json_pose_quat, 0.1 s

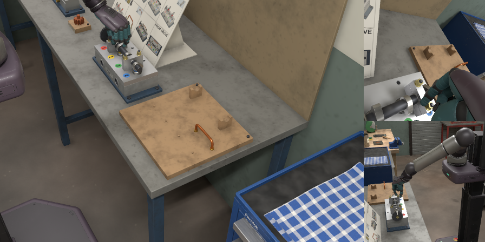R 503 99 141, 0 1 -100, 59 -80 -1, 13, tips 14 27 125, 15 66 125, 7 43 74, -10 40 66, -21 39 59. Base. Camera -12 -1066 971, 41 60 -69, 84 -53 3
{"arm": {"position": [0.503, 0.099, 0.141], "rotation": [0.003, -0.950, -0.313, 0.001], "gripper": 0.013, "thumb": [0.014, 0.027, 0.125], "index": [0.015, 0.066, 0.125], "middle": [0.007, 0.043, 0.074], "ring": [-0.010, 0.040, 0.066], "little": [-0.021, 0.039, 0.059]}, "base": [0.000, 0.000, 0.000]}

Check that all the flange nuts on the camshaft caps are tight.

{"arm": {"position": [0.501, 0.057, 0.133], "rotation": [0.003, -0.942, -0.335, 0.001]}}
